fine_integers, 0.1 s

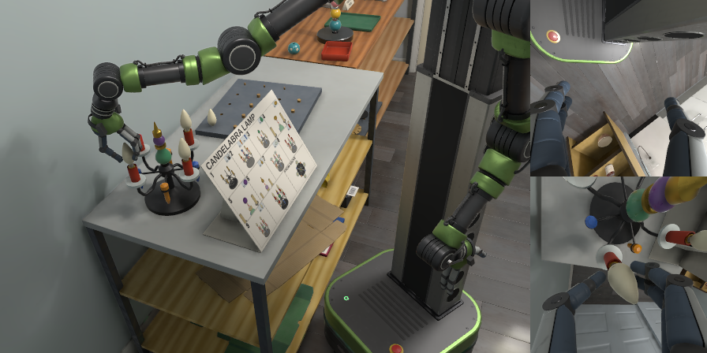R 725 -441 1017, -21 16 -97, -78 57 26, 34, tips 0 -27 145, 12 24 146, -12 24 146. L 20 222 665, -39 0 -92, -92 0 39, 126, tips 0 75 145, 12 -74 147, -12 -74 147. Base. Camera 943 753 1810, -38 -69 -62, -84 53 -7
72527,-44091,101733,13585,-26768,-3574,3385,0,-2657,14471,1151,2440,14615,-1151,2437,14642,2015,22172,66519,20010,-19989,-4080,12610,0,7517,14543,1151,-7409,14653,-1152,-7409,14653,0,0,0

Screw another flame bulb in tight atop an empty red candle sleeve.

72407,-44134,101710,6700,-29838,-3992,2725,0,-2357,14471,1151,2127,14616,-1151,1937,14642,2009,22164,66524,20006,-19985,-4086,12610,0,7518,14543,1152,-7409,14652,-1152,-7409,14653,16,10,1
